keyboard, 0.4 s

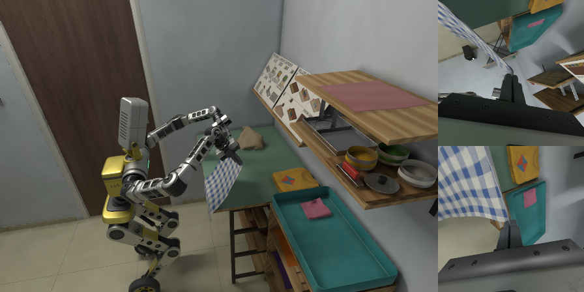R 67 731 1011, 58 81 0, 80 -58 13, 2. L 21 736 1297, 39 36 -84, 81 -57 13, 2. Base. Camera 1826, -3 53 85, 100 5 0

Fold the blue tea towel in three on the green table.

R> d4 r1 w1 x2 L> d4 w1 x2
